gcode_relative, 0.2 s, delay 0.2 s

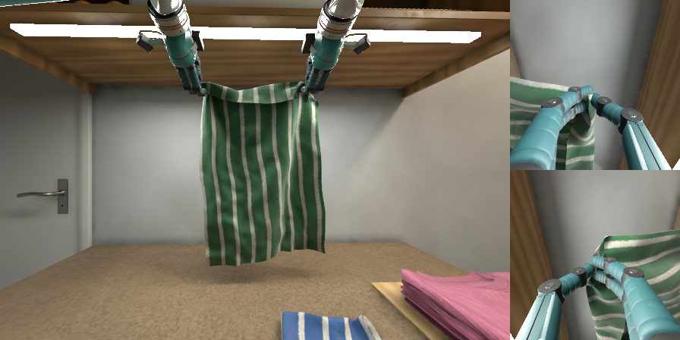R 652 -145 1341, 97 0 -25, -25 0 -97, 0, tips 0 -9 145, 12 3 146, -12 5 146. L 650 147 1344, 97 0 -25, 25 0 97, 0, tips 0 -1 144, 12 -10 148, -12 -16 145. Base. Head 0 0. Camera 198 0 1117, 100 0 0, 0 -100 0

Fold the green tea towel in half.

M100 (base) -17.1 33.0 0.0
